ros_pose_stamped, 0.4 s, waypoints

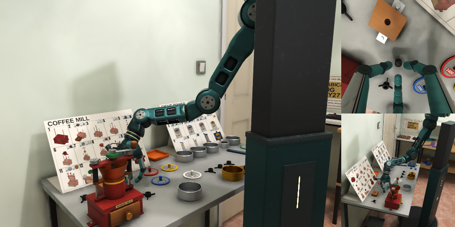R 224 436 43, -1 0 -100, 45 -89 0, 30, tips 0 -24 152, 20 11 152, -20 12 152. Base. Camera -766 576 481, 94 -29 -18, -30 -95 -2
pose: {position: {x: 0.2244, y: 0.4363, z: 0.0429}, orientation: {x: 0.973, y: 0.231, z: -0.003, w: 0.000}}
gripper: {position: 0.0301}
thumb: {thumb_x: 0.0000, thumb_y: -0.0241, thumb_z: 0.1522}
index: {index_x: 0.0198, index_y: 0.0114, index_z: 0.1521}
middle: {middle_x: -0.0200, middle_y: 0.0115, middle_z: 0.1520}
base: {forward: 0.0000, left: 0.0000, turn_left: 0.000}

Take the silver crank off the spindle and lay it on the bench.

pose: {position: {x: 0.1641, y: 0.4645, z: 0.1962}, orientation: {x: 0.974, y: 0.227, z: -0.002, w: -0.001}}
thumb: {thumb_x: 0.0000, thumb_y: -0.0231, thumb_z: 0.1520}
index: {index_x: 0.0201, index_y: 0.0117, index_z: 0.1520}
middle: {middle_x: -0.0198, middle_y: 0.0117, middle_z: 0.1520}
